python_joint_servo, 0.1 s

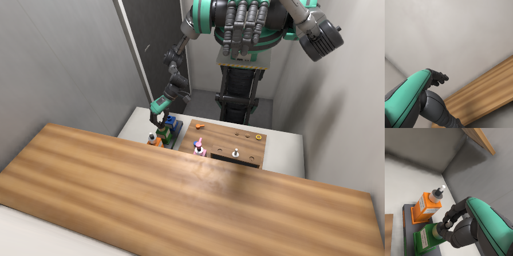R joints 10 36 -17 118 -5 -90 63, 478 -317 161, 15 -11 -98, 75 -64 19, 11, tips 15 33 124, 23 60 126, 6 58 126, -10 42 57, -22 41 52. L joints 96 8 -48 83 25 -96 46, 582 2 624, 50 0 -87, -87 0 -50, 96, tips 15 12 123, 21 -106 124, 4 -106 125, -13 -107 122, -28 -104 102. Torso joints 354. Base. Camera 980 46 855, -57 -23 -78, -28 96 -8
right.servo_j([0.168, 0.628, -0.292, 2.058, -0.084, -1.567, 1.106])
right.gripper.move(0.011)
right.move_thumb(0.015, 0.033, 0.124)
right.move_index(0.023, 0.060, 0.126)
right.move_middle(0.006, 0.058, 0.126)
right.move_ring(-0.010, 0.042, 0.057)
right.move_little(-0.022, 0.041, 0.052)
left.servo_j([1.676, 0.148, -0.834, 1.454, 0.444, -1.684, 0.798])
left.gripper.move(0.096)
left.move_thumb(0.015, 0.012, 0.123)
left.move_index(0.021, -0.106, 0.124)
left.move_middle(0.004, -0.106, 0.125)
left.move_ring(-0.013, -0.107, 0.122)
left.move_little(-0.028, -0.104, 0.102)
torso.move(0.354)
base.move(0.000, 0.000, 0.000)

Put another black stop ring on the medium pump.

right.servo_j([0.165, 0.628, -0.293, 2.056, -0.086, -1.563, 1.108])
right.gripper.move(0.010)
right.move_thumb(0.015, 0.032, 0.124)
right.move_index(0.023, 0.061, 0.126)
right.move_middle(0.006, 0.059, 0.126)
right.move_ring(-0.010, 0.041, 0.057)
right.move_little(-0.021, 0.041, 0.052)
